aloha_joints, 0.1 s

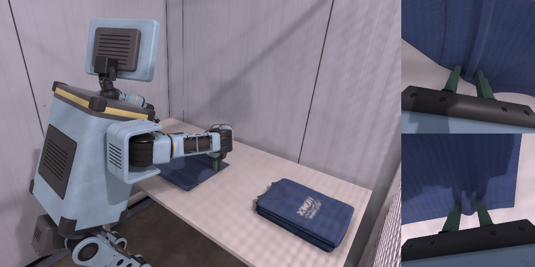R joints 107 21 -107 64 92 -70 -47, 601 -166 815, 0 -1 -100, 100 2 0, 32. L joints -64 141 45 52 122 -59 -87, 599 457 814, 0 0 -100, -100 0 0, 32. Torso joints 436. Base. Camera -365 -880 1560, 69 60 -41, 67 -74 2
[-1.110, 2.457, 0.787, 0.908, 2.127, -1.037, -1.521, 0.29, 1.862, 0.361, -1.865, 1.120, 1.613, -1.229, -0.818, 0.29, 0.436, 0.000, 0.000, 0.000]

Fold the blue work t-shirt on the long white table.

[-1.109, 2.452, 0.780, 0.923, 2.120, -1.029, -1.511, 0.27, 1.859, 0.362, -1.867, 1.128, 1.613, -1.232, -0.812, 0.28, 0.436, 0.000, 0.000, 0.000]
